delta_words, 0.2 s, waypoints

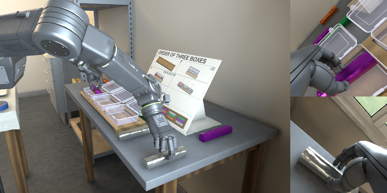R 58 361 555, 0 100 0, 50 0 -87, 26, tips 13 18 105, 20 57 105, 5 57 105, -9 34 56, -18 33 50. L -272 332 1150, -2 100 1, -87 -2 -49, 22, tips 12 -21 104, 19 -55 105, 4 -55 105, -9 -36 47, -18 -35 43. Base. Camera 391, 0 32 95, 100 1 0

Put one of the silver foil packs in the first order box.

R right 1 up 1 close 16t500500499i500495500m500495500r500500500l500500500 L left 1 down 17 away 1 tipnear 1 tipright 1 close 15t501485496i499507498m501507497r500501500l500500500 B500500500
